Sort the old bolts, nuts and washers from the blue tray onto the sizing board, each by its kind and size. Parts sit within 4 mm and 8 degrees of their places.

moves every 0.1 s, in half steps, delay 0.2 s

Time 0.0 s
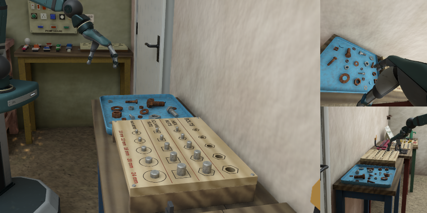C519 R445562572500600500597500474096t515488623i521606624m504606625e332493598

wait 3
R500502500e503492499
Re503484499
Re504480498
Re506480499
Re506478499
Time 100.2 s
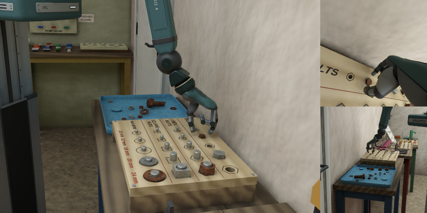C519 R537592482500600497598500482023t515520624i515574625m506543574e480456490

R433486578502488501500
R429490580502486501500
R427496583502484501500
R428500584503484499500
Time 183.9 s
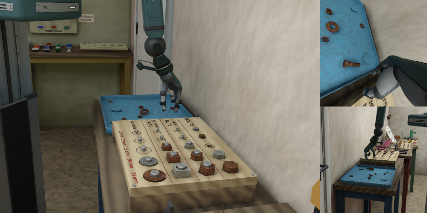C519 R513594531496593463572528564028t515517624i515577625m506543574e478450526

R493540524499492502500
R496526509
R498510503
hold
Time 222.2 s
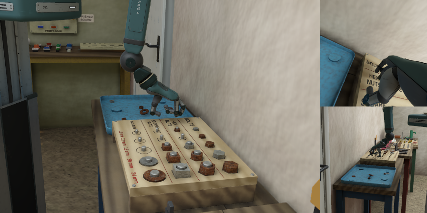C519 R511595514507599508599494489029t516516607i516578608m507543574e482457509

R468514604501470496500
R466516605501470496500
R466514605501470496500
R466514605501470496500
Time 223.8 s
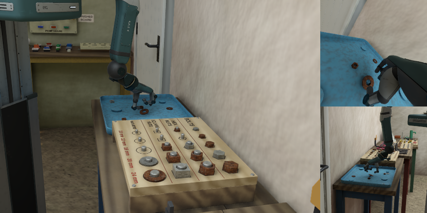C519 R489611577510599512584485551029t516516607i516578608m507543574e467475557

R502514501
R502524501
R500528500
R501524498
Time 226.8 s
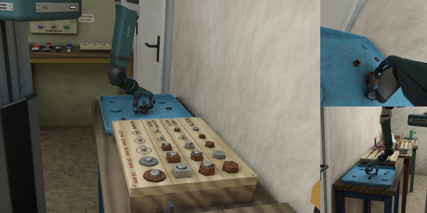C519 R489614577510599512584485551010t517528605i518562607m507544567e467479557

R500472500t500504501
R502486501t500504501i500496501
Rt500504500i500495500
R500500500i501495500
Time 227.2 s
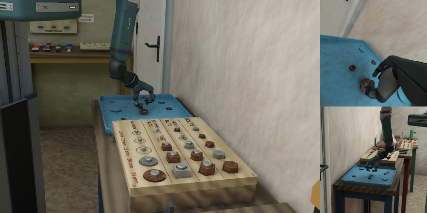C519 R489608577510599512584485551005t517531606i518559608m507543573e468473557

Rt500503500i501495500
Rt500503500i500496500
Rt500501500i500499500
R498498506497496501500t500489501i498515500
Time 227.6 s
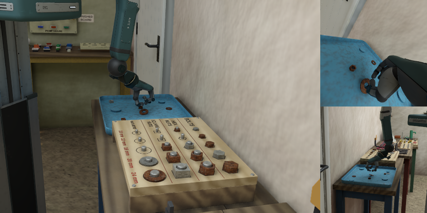C519 R489608577510599512584485551000t517535607i519553608m507544574e468472557

R495498514494492501500t499489500
R493496524490486500500t499491500i498514499
R490494537487480501500t500496499
R489492545483474500500i500502500
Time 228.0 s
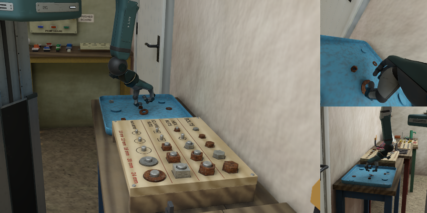C519 R489608579509599510582487555013t517527607i517565608m507544574e467472558

R486492549482472502500
R486498546483474500500
R487506537487478501500
R492516526490486500500
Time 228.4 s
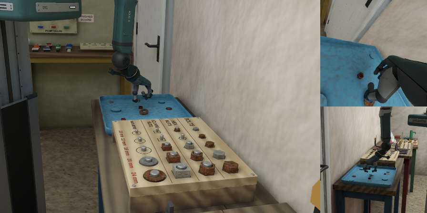C519 R486606588508600499571495571017t517525606i517569608m507544574e463467563

R496528517494492501500
R497526508497496501500
R498512503
hold
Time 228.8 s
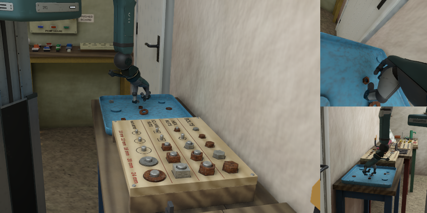C519 R485611593508599493563500577017t517524606i517569608m507544574e460469566

hold
R498502499
R500514500
R500528500501500498500
R500530500
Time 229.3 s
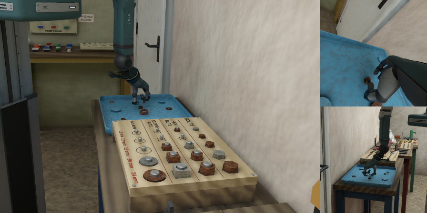C519 R485612593508599493563500578017t517524606i517569608m507544574e460471567

R498524499
R500512500
hold
hold
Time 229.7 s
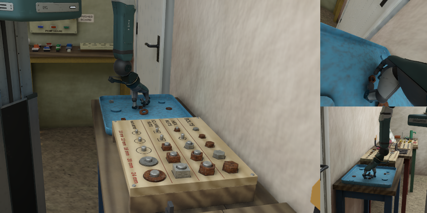C519 R485617593508599494563500578017t517524606i517569608m507544574e460477566

Rt500505500i500495500
R498502499
hold
Rt500502500i500496501
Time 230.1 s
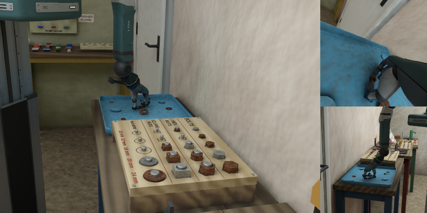C519 R485618593508599494563499578013t517527606i517566607m507544574e460477566

Rt500502500i500496501
Rt500502500i500496501
Rt500499500i500500501
Rt500501499i500499499m500500499
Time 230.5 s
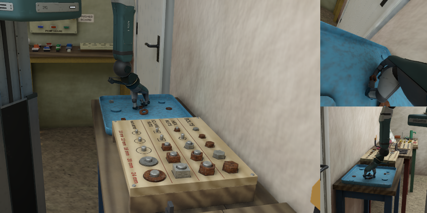C519 R485618593509599494563499578008t517530606i518562608m507544574e459477567

Rt500502498i500498498m500500497
Rt501504499i501496499
R501498498m500500497
R501492498m500500497
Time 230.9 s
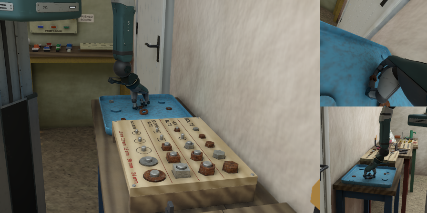C519 R484618593508599494563500578007t517530606i518562607m507544572e459477567

R500482500t500503499m500500497
R500474500m500500497
R500468500
R500464500i500495498m500500497
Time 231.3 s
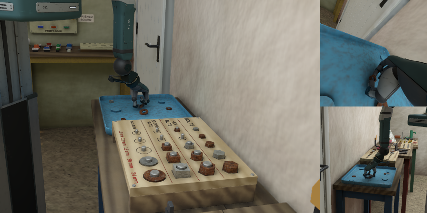C519 R484615593508599494563500578006t518531606i518561608m507544568e460475567

R500470500
hold
hold
hold
